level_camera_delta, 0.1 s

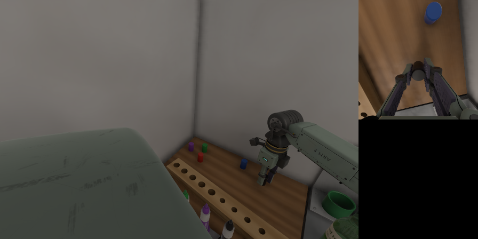R 312 517 428, 1 100 1, 82 -1 57, 23. Base. Camera 1364, 0 52 85, 100 0 0

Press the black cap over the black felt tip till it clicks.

R474467471500500500491 B500500500
